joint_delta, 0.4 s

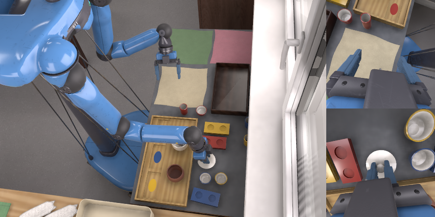R joints 4 9 93 1 -90 -4, 537 -247 32, 21 0 -98, -1 -100 0, 20. L joints 11 -19 131 38 -110 -80, 319 131 125, 7 -57 -82, -99 -12 0, 94. Torso joints 641. Base. Camera 649 -856 1479, -20 50 -84, 98 16 -14

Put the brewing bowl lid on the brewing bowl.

R499505555499440502497 B500500500
